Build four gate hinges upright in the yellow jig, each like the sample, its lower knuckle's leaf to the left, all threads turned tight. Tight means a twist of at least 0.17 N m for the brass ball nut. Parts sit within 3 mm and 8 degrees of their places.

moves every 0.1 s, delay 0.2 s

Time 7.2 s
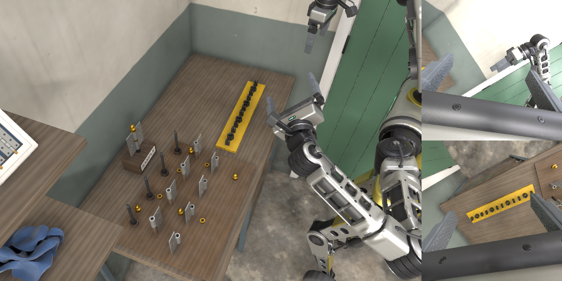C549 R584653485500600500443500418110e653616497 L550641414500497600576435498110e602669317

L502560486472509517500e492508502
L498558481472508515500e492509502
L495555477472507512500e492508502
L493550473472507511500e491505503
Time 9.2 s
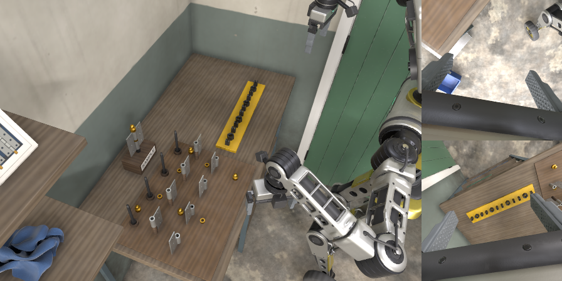C549 R584653485500600500443500418110e653616497 L540707364500600503599499516110e591679320

L500500499499500500500e500500499
Le500500499
hold
hold
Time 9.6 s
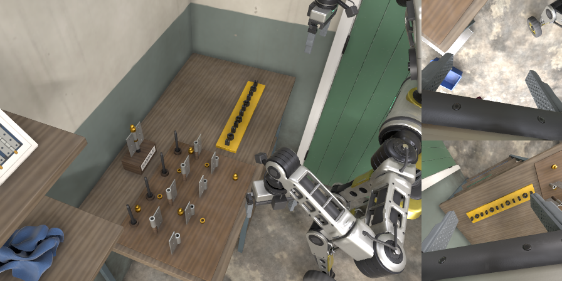C549 R584653485500600500443500418110e653616497 L539707363500600500599500516110e591680321

B502500499
B510500490
B525499477
B541499463
R497502504 L497501504 B550498455
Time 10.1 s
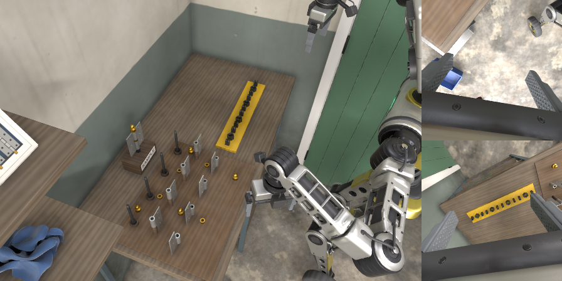C549 R584653486500600500442500419110e652616498 L538707365500600500599500515110e589680322

B552498453
B546498459
L501499499 B533499470
B516500484
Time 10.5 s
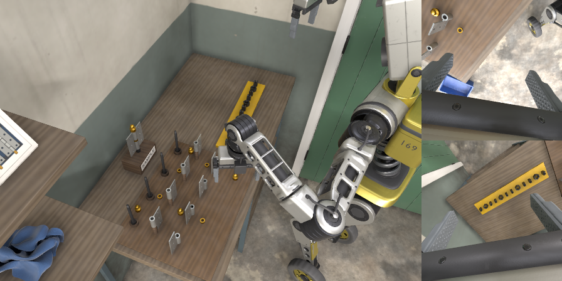C549 R575653509500600500432500427110e646616511 L515707394500600500600500503110e561679345

R502498496 L502499496 B503500490
R502498496 B498500482
L501500500 B498500465
R500501503 B500500449
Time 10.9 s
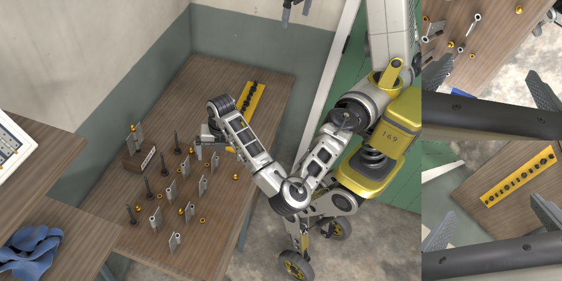C549 R573653520500600500428500431110e644616518 L506707409501600500600499496110e548679358

L499500503500501500500 B501500438
B501500433
B500500434
B500500440
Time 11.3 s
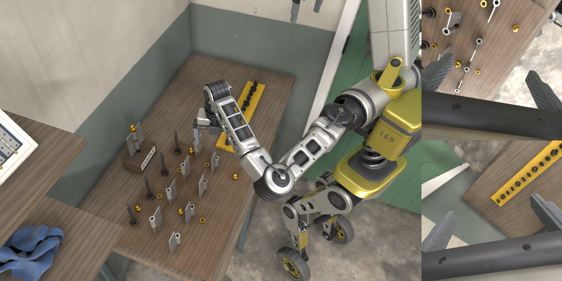C549 R585653528500600500419500442110e654616517 L503707428500600500598500482110e537679371

R500500500 B500500451
L500500499 B500500466
B500500483
R499500499 L500500498
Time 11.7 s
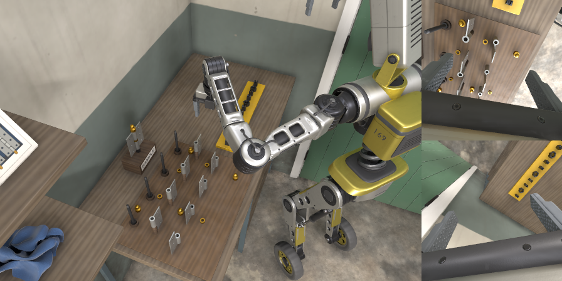C549 R601653537500600500410500457110e667616514 L502707454500600500593500464110e525679392

hold
hold
R500500500
L500500500
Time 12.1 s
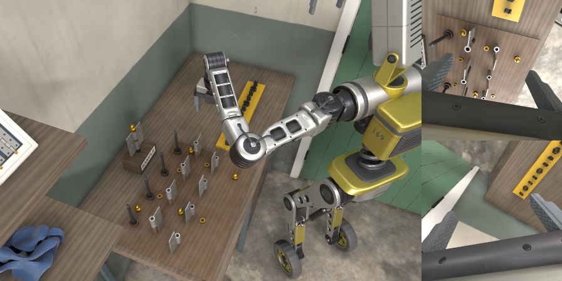C549 R603653539500600500408500460110e669616513 L502707457500600500592500462110e524679395

hold
hold
L490504496500500500460
L479510490500500500460
L465516484500500500460
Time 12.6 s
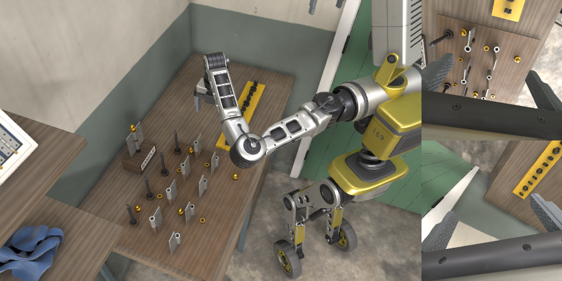C549 R603653539500600500408500460110e668616513 L502707457500600500592500462110e524679395

L455520480500500500465
L450522478
L449523477
L448523477
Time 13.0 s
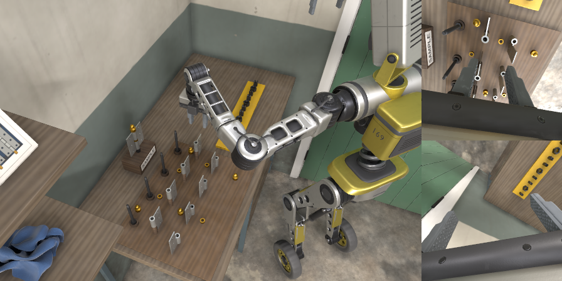C549 R603653538500600500408500460110e669616513 L485714450501600500592499462041e525679393

L449523477
L453522479
L461522483
L475520490
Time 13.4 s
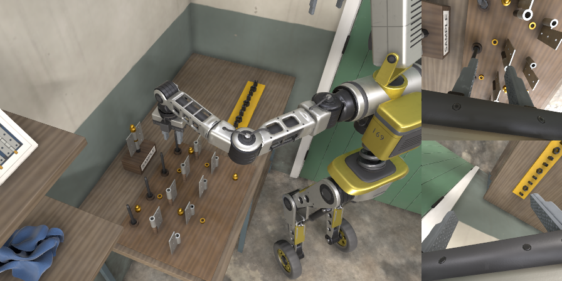C549 R603653539500600500408500460110e669616513 L464724440501600500592499462041e522678398

L488516496
L496509499
hold
hold
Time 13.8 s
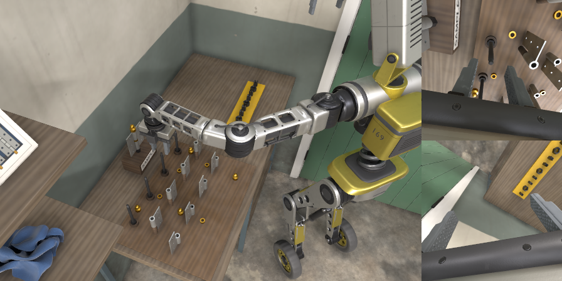C549 R603653539500600500408500460110e669616513 L454732436501600500592499462041e519679404

L501511501
L501523502500500501500
L500532501
L500534500
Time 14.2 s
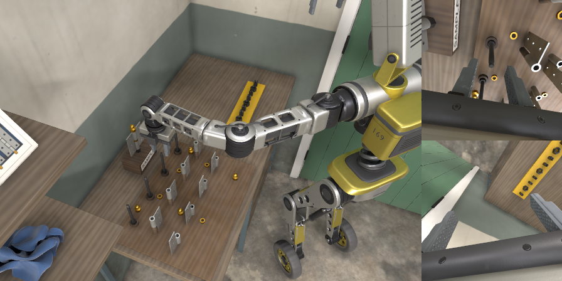C549 R604653539500600500408500460110e669616513 L455735437500600500592500462041e519679404

L500529500
L500520501
L500509501500501500500
hold
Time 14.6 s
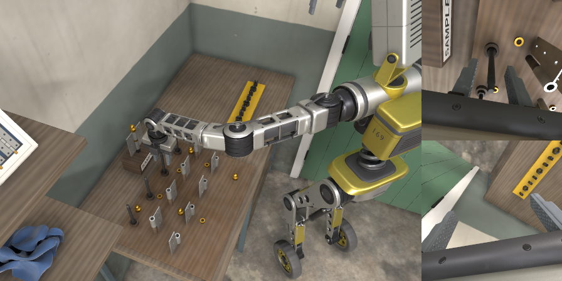C549 R603653539500600500408500460110e669616513 L454748437500600500592500462041e518680405

L500500500
L500500500500500500460
L500500500500500500460
L500500500500500500473
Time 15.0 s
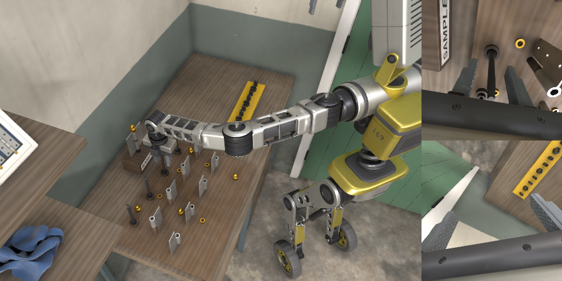C549 R603653538500600500408500460110e669616513 L455750437500600500592500461040e518680406

hold
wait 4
L500489500
L502478502
L512472513
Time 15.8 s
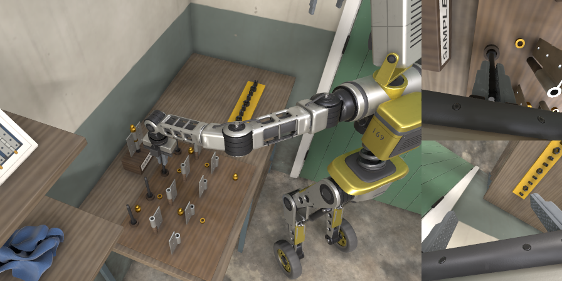C549 R603653539500600500408500460110e669616513 L455750437500600500592500461009e518680406

L525472528
Re500500500 L535480539e504502492
L540489545
L542493548
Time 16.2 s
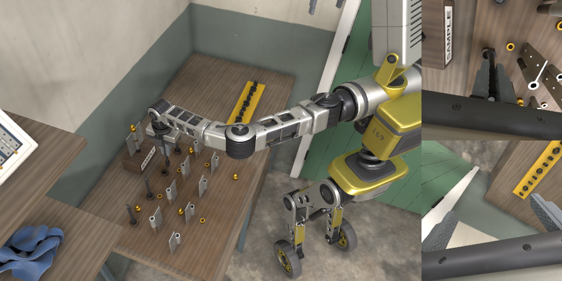C549 R603653538500600500408500460110e668616513 L460739443499600500592501461009e520678402

L544495549500499499500
L544494549
L544494549
L543494548
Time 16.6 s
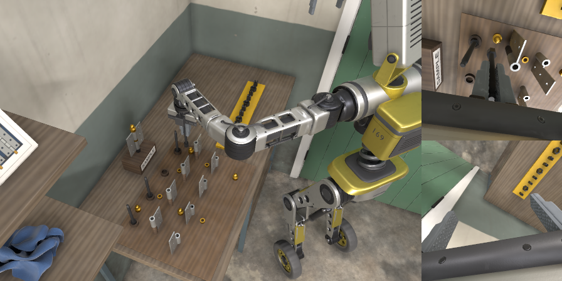C549 R603653538500600500408500460110e668616513 L478735463499600500592501462009e519679404

L543494548
L543494549
L543494549
Re501500500 L543494548e493497543
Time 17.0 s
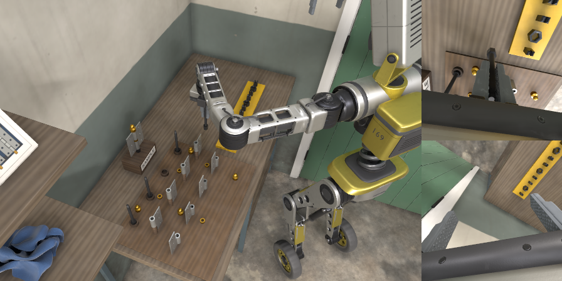C549 R603653538500600500408500460110e668616513 L497733484499600500592500462009e515680414

L543494548
L543493548501499500500
L543494548
L543496548
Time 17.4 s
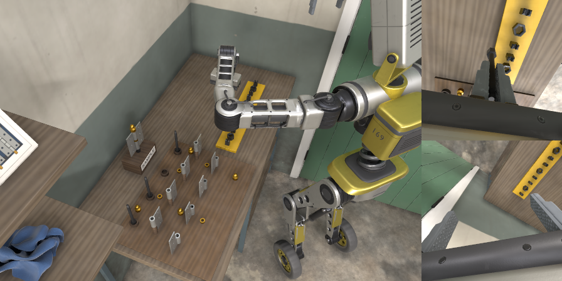C549 R603653538500600500408500460110e669616513 L516730505499600500592500462009e512679433

L541501546
L534517537
L524531527
L512531514
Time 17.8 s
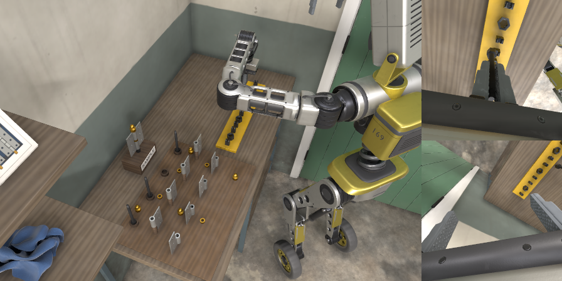C549 R603653539500600500408500460110e669616513 L534729525500600500593500463009e515679456

L504522505
L500511500
hold
L499500500
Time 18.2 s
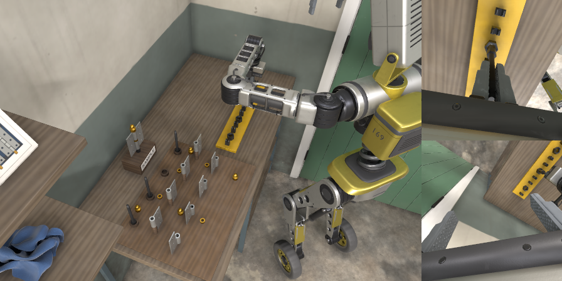C549 R603653539500600500408500460110e669616513 L541740533500600500593500463009e518684464

hold
L500500500
L500502500e500496501
L499505501500501500500e500499500
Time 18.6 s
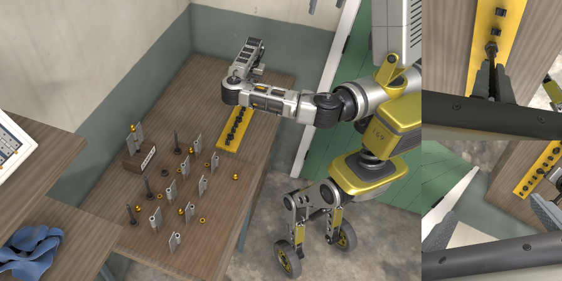C549 R603653539500600500408500460110e669616513 L541741533500600500593500463009e518685464

L499508501e501503502
L500512500e501504502
L500514500
L500514500
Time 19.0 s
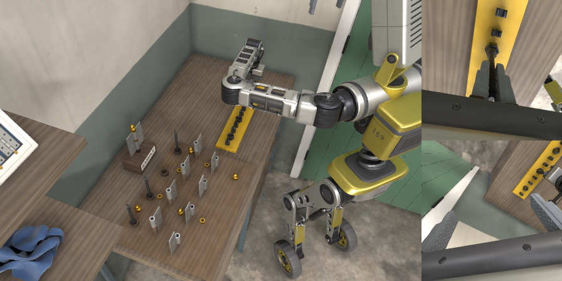C549 R603653539500600500408500460110e668616513 L541743533500600500592500462009e519685464

L500509500
hold
hold
L500500500
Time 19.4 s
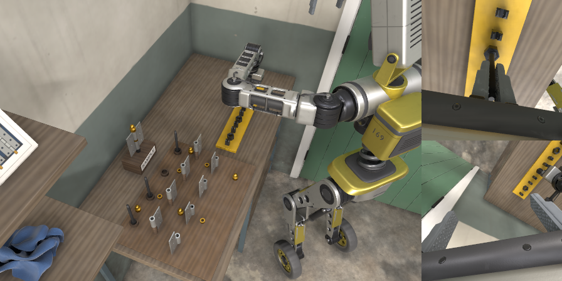C549 R604653538500600500408500460110e668616513 L541748533500600500592500462009e519686465

hold
hold
hold
L500500500500500500517
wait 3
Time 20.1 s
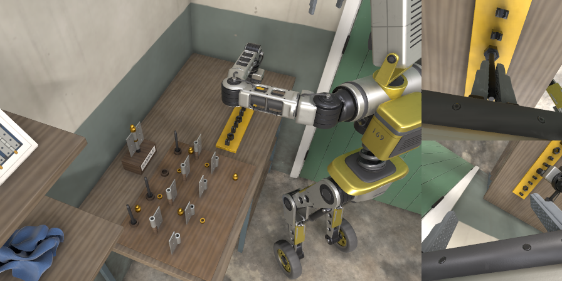C549 R603653539500600500408500460110e668616513 L541748533500600500592500462024e519686465

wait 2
L500489500
L499475500
L499461500
L499454496500500500518
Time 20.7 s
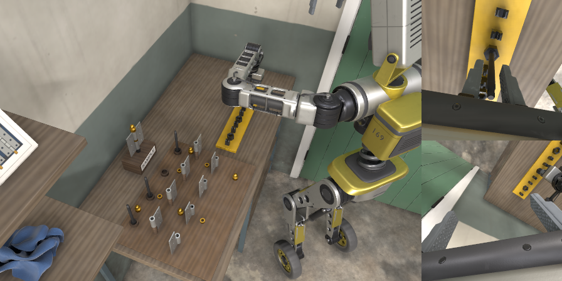C549 R603653539500600500408500460110e668616513 L541747533500600500592500462026e519686465

L492460480
L484473461
L477489447
L475499440
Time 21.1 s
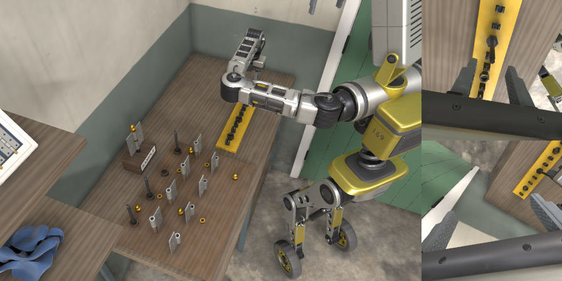C549 R604653539500600500408500460110e668616513 L539730530499600500592501462044e517679461

L474504437
L474506437
L474506437
L474505437
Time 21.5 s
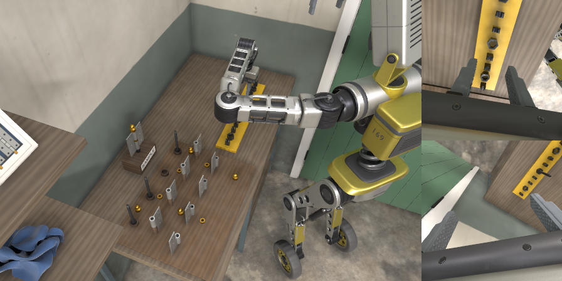C549 R603653539500600500408500460110e668616513 L529727505499600501592501462044e512679435

L474505437
L475505437
L475505437e531501445
L474505437e533503451
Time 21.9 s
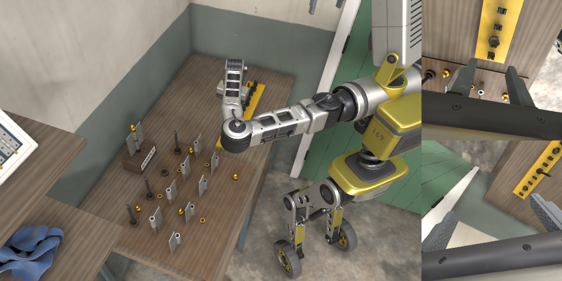C549 R603653539500600500408500460110e668616513 L517729478500600501592501462044e518679406

L474504437e535502458
L474504438e534500464
L474505438e532500471
L474504438e529500477
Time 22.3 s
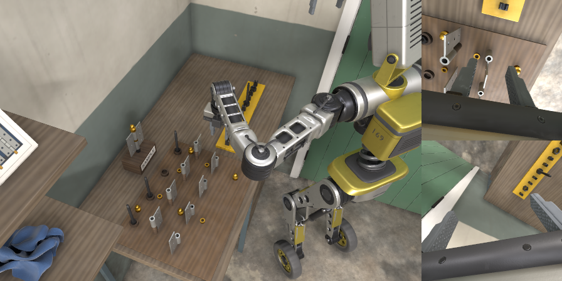C549 R603653538500600500408500460110e668616513 L506731451500600501592500462044e533680383

L475504437e525500482
L475504437e520500487
L474505438499501500500e515500490
L474505439e509500495
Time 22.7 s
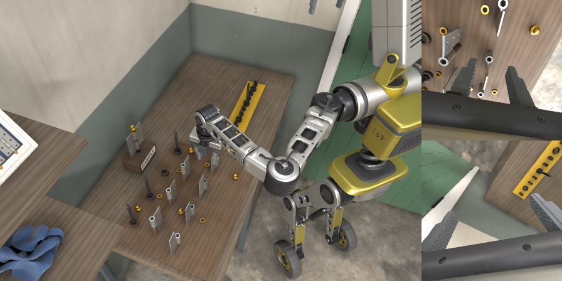C549 R603653539500600500408500460110e668616513 L495733424500600501592500462044e546680372

L476504442e504501499
L479505448
L485510466
L492514484
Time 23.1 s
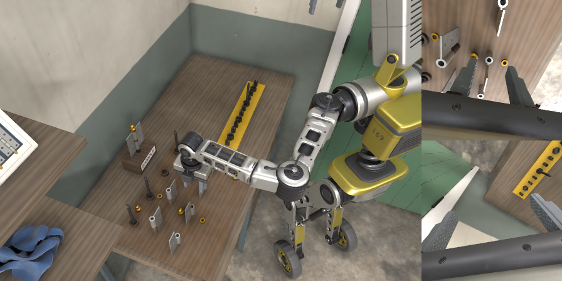C549 R603653539500600500408500460110e668616513 L484735397500600500592500461044e551680370

L496510496
hold
L500500501
hold
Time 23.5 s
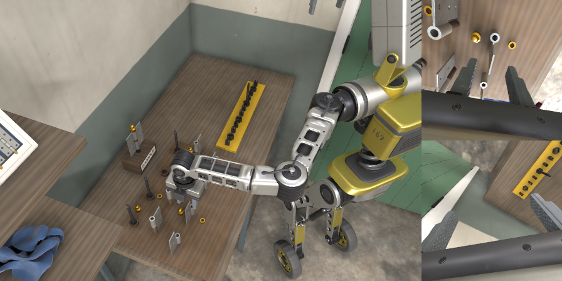C549 R603653539500600500408500460110e668616513 L480740387500600500592500461044e550681370

L500503500
L500516501
L501529501500499500500e499511501
L500532501
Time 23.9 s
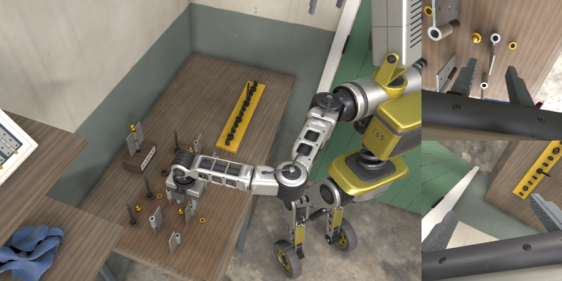C549 R603653539500600500408500460110e668616513 L480740388500600500592500461044e550681370

L500527500
L500515500
hold
hold
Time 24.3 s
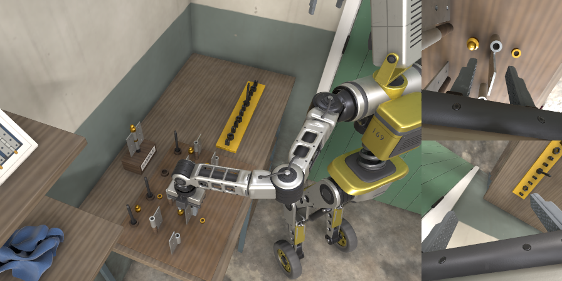C549 R603653538500600500408500460110e668616513 L480752388500600500592500462044e549685371

L501500500500500500460
L501500500500500500460
L500500500500500500460
L500500500500500500489
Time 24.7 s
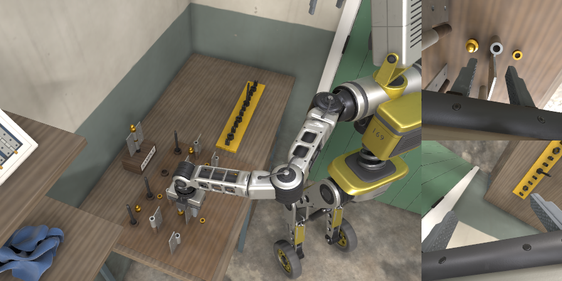C549 R603653539500600500408500460110e669616513 L480753388500600500592500462042e549685371

hold
hold
L500481500
L500462501e505491497
L502447505e504487497
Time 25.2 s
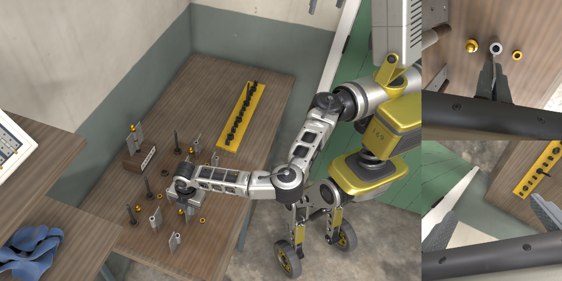C549 R603653539500600500408500460110e669616513 L480753388500600500592500462002e549685371

L504442510e502485498
L509446523
L515456537
L520471549
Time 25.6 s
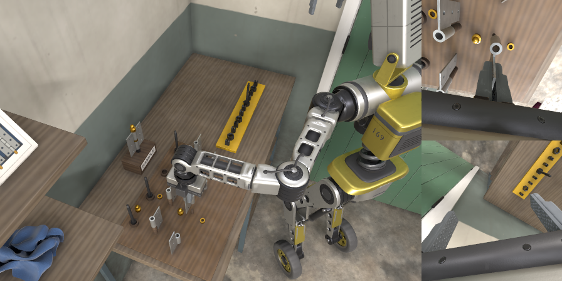C549 R603653538500600500408500460110e669616513 L481733390500600500592500462002e550680370

L523484555
L524493559e488503507
L524496560
L524497560
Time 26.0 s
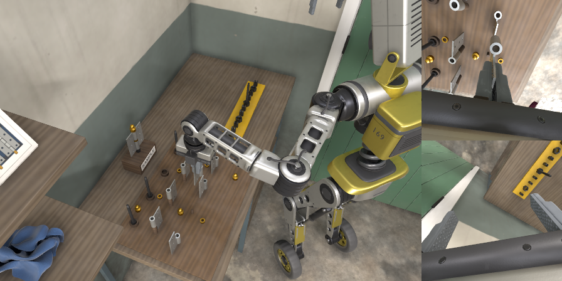C549 R604653539500600500408500460110e669615513 L489719409500600499592500462002e549675371

L525497560
L525497560
L524497560e468503529
L524498560e466505535
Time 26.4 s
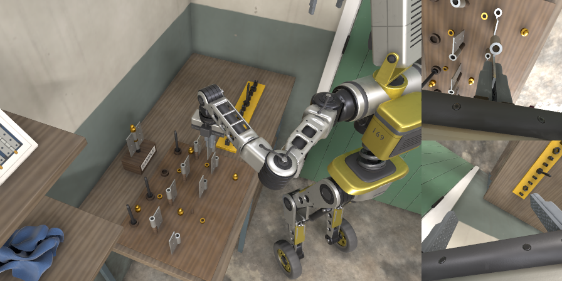C549 R603653538500600500408500460110e669616513 L500718435500600499592500462002e540675377

L524497560e466505541
L525497560
L525497559
L524497559
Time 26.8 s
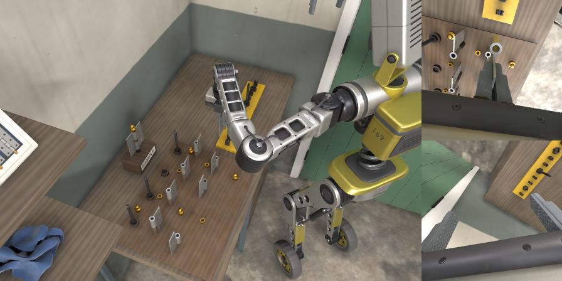C549 R603653538500600500408500460110e668616513 L510717461500600499592500462002e526677392

L524497559
L525496559
L525496560e491502565
L524497559e497499564
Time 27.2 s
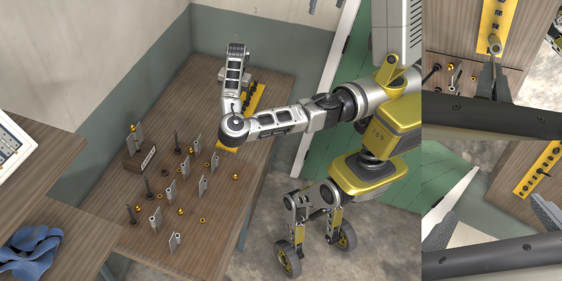C549 R603653538500600500408500460110e668616513 L521715486500600499592500462002e514680417

L524498558e503499561
Re498502500 L523498555e508495556
L520499548e511491548
L512505532e508495528
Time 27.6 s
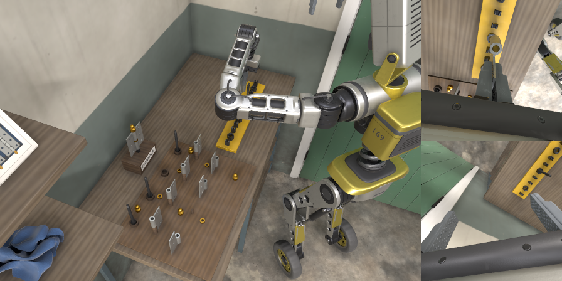C549 R603653539500600500408500460110e669616513 L532714512500600499592500462002e513680446

L505511515
L501509504
L500504501
hold
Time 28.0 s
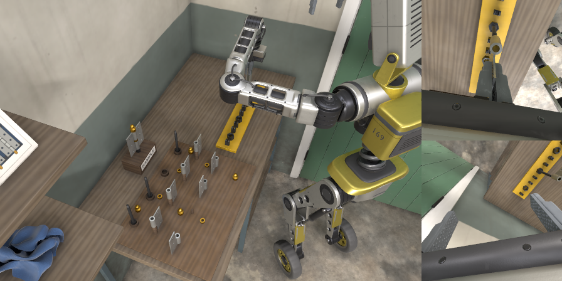C549 R604653539500600500408500460110e668616513 L538716526500600499592500462002e517678460

hold
L500505500500499500500
L499511500
L499515499
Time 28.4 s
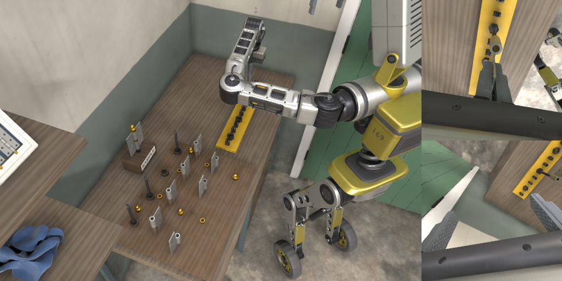C549 R603653539500600500408500460110e668616513 L538718526500600500592500462002e517679460

L500517499
L500524500
L500531500
L500534500
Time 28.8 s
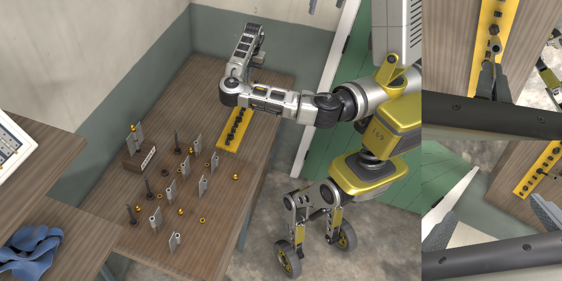C549 R603653539500600500408500460110e668616513 L538724526500600500593500463002e516681459

L500534500
L500530500
L500525500
L500519500
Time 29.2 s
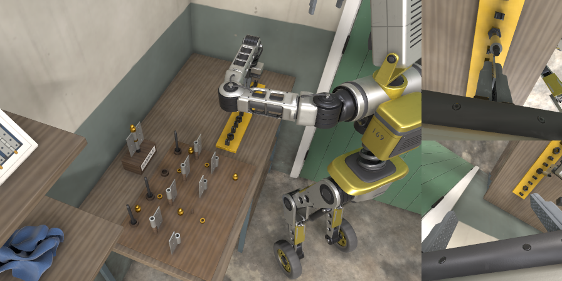C549 R603653539500600500408500460110e668616513 L538738526500600499593500463002e516687458

L500514499
L500508499
L500502500
hold
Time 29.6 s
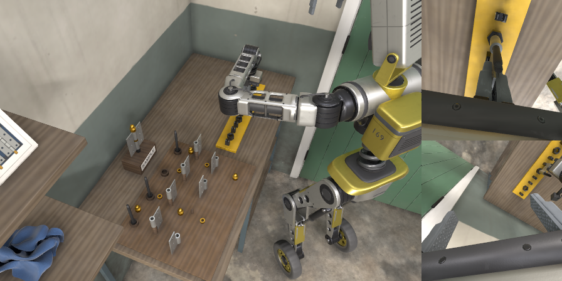C549 R603653539500600500408500460110e668616513 L538747526500600500593500463002e517690458

hold
L500500500
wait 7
L500500500500500500516
hold
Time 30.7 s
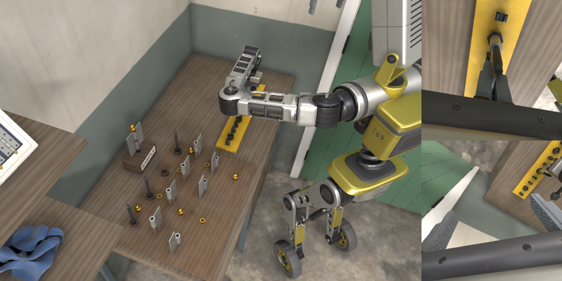C549 R603653539500600500408500460110e668616513 L538747526500600500593500463002e517690458

hold
hold
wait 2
L500492500
L500482500
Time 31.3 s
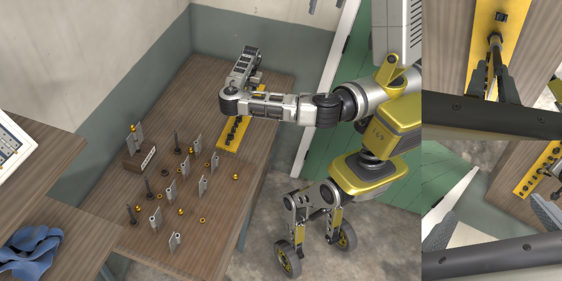C549 R603653539500600500408500460110e668616513 L538747526500600500593500463018e517690458

L500470500
L499463497500500500517
L493465480500501500500
L487475459500502500500
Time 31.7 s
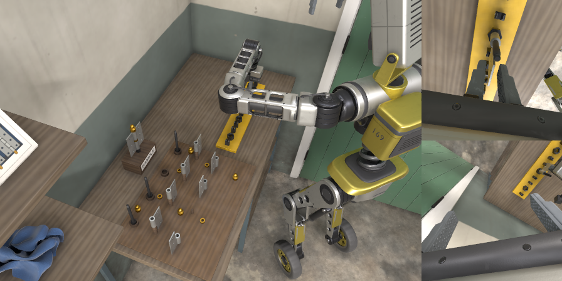C549 R603653539500600500408500460110e668616513 L538738526500600500593500463018e516688458

L482488444500503500500
L480498438500504500500
L479503436499504499500
L479504435499504500500
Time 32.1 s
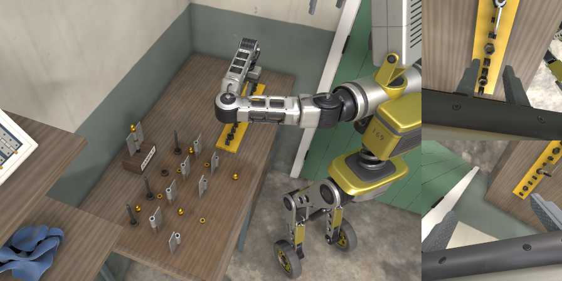C549 R603653538500600500408500460110e668616513 L532729508500600501592501460035e513683442

L479504434500504500500
L479504434499503500500
L479504435499503500500
L479504435499504499500e537488440
